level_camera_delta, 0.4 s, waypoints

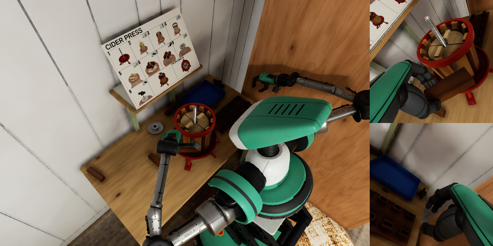R 412 951 969, -19 96 21, -67 -28 69, 28, tips 15 25 124, 24 68 125, 6 68 125, -10 40 66, -22 39 59. L -41 878 532, 7 99 7, 0 7 -100, 27, tips 15 -26 124, 24 -68 125, 6 -68 125, -10 -42 56, -22 -42 51. Base. Camera 1168, -1 80 60, 100 1 0

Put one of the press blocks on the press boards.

R500501500500500500501t500500500i500500500m500499500r500500500l500500499 L529464534500464499485t502482495i499510497m500508497r500500501l500500500 B500500500
